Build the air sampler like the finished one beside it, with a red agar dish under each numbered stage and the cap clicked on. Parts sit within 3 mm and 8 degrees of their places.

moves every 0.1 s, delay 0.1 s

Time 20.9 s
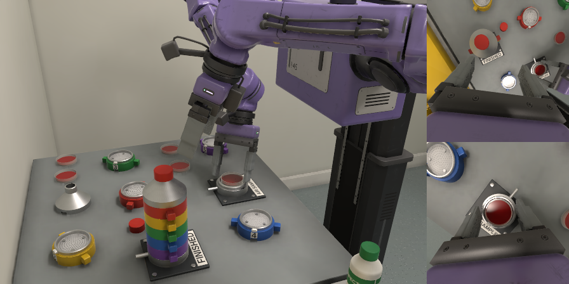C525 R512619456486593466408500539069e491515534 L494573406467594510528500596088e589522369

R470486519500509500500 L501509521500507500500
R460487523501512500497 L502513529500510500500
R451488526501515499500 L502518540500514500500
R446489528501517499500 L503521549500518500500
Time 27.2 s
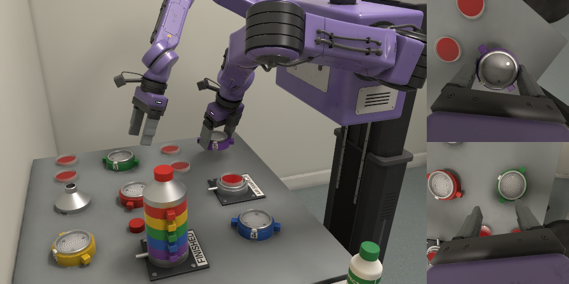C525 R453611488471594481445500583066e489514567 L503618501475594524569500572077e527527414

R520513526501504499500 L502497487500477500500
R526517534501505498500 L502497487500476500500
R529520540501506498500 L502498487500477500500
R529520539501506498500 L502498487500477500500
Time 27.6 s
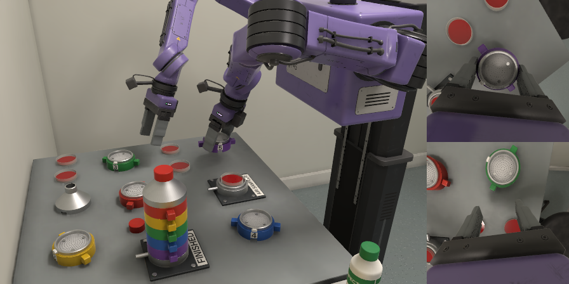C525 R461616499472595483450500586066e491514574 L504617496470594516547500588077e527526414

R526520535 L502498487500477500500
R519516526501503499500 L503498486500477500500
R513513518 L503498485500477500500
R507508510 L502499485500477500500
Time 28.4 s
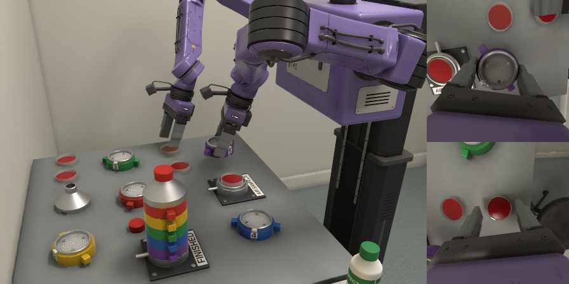C525 R469623510473595486454500589066e492515581 L505616486466594498492499600077e528525413

L504498484500477500500
L504499484500477500500
L504499483500477500500
L504499483500477500500
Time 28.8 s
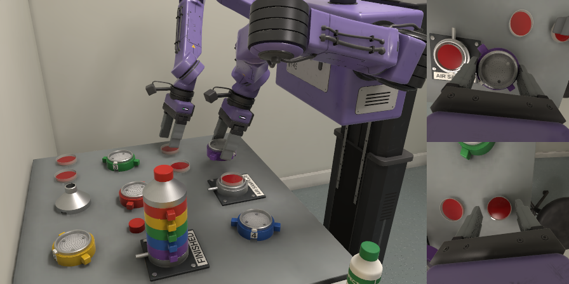C525 R469623510473595486454500589066e492515581 L507616481468594489466499594077e528525413

L505499482499477500500
L505500482499477499500
L506500481500477499500
L506500479500476500500
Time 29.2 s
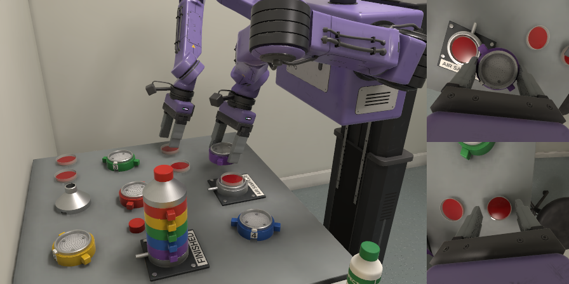C525 R469623510473595486454500589066e492515581 L508616474473594480441500581077e529526411

L507500477500477500500
L507501474500477500500
L508502472500478500500
L508503471500479500500
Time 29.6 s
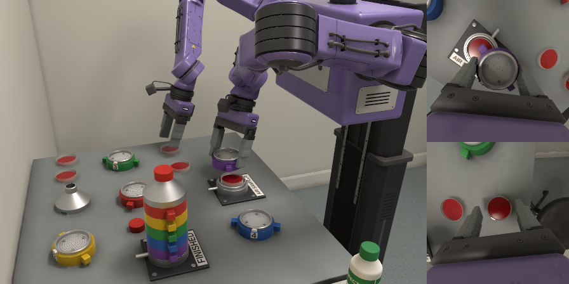C525 R469623510473595486454500589066e492515581 L511616466479594474421499561077e531527406

L508503473500482500500
L506502479499487500500
L505501485499491500500
L502500492
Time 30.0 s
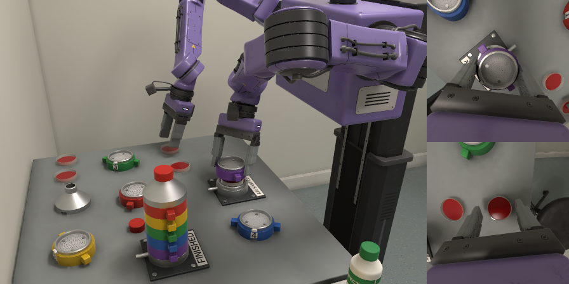C525 R469623510473595486454500589066e492515581 L513617458484594470411499546077e533528400

hold
L500500499500499500500
hold
hold
R499503500 L500504500500500500506
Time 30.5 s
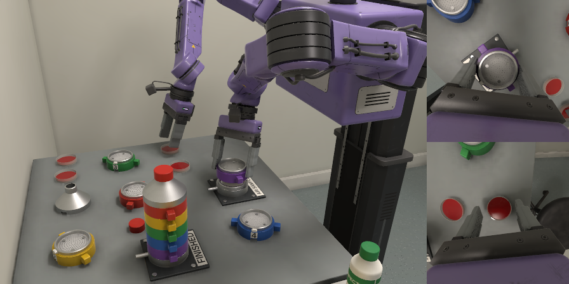C525 R469623510473595486454500589066e492515581 L513618457484594470410500544077e534528400

R498507500500500500497 L500508499
R498511500 L500512499
R497512499499500500497 L500512499
R498510499 L500511500
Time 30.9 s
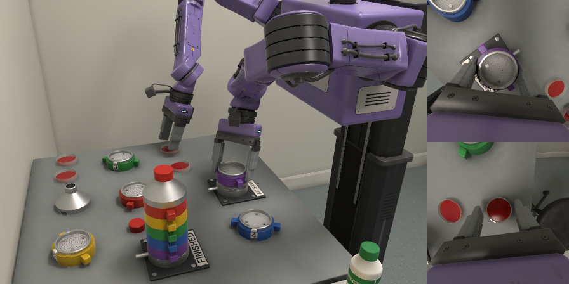C525 R468626510473595486454500589060e491517580 L513621457485594470410500544077e533530400

R498507499 L501508500
hold
hold
hold
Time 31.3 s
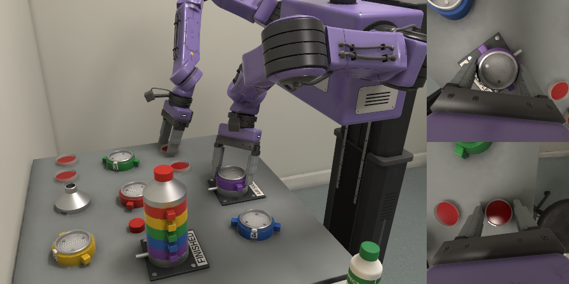C525 R468628510473595485454501589060e490519579 L513623457485594470410500544077e533531400

R500500500500500500497 L500502500500500500517
hold
R500500500500500500497
hold
R500500500500500500497
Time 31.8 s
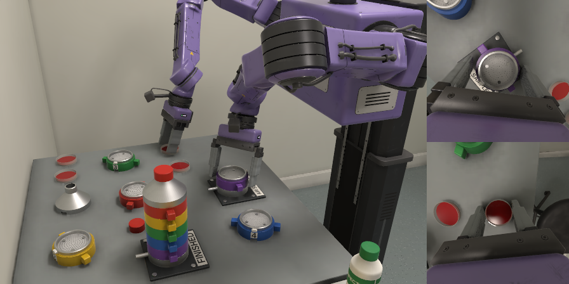C525 R468628510473595485454501589054e490519579 L513623457485594469410500544094e533532400

hold
R500500500500500500497
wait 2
R500500500500500500497 L501493502
L502487504500501500500
L503480504500503500500e504484499
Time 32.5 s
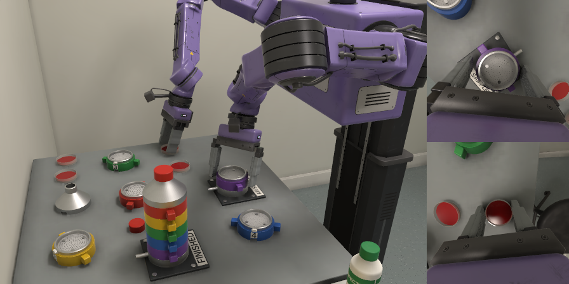C525 R468628510473595485454501589053e490519579 L513622457484594470410500544094e533531400

L502479501500507500500
L500480496500513500500
L498484490500517500500
L496489486500521500500
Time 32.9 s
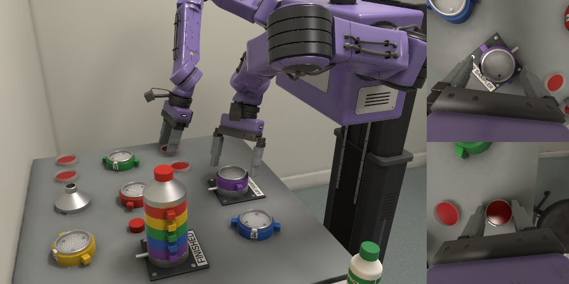C525 R467628510473595485454501589053e490519579 L514615457481594471415499553094e536525398

L495493483501522499500
L494495482500523499500
R500499499 L494495482500523499497
R501494498 L495497482500523500500
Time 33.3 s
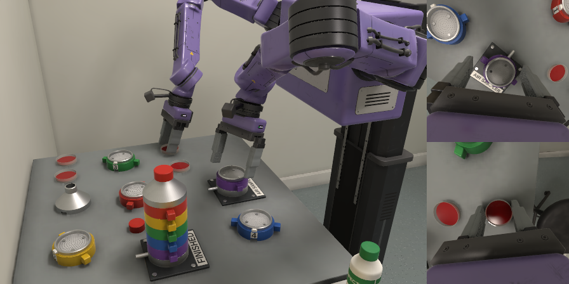C525 R468628510473595485454501589053e490519579 L512613451475594478432500574093e544521390

R503487496500499500500 L495497482500523500500
R508480490500496500500 L495498482500522500500
R514476483501493500500 L496498482500522500500
R521476474501489500500 L497498483500522500500
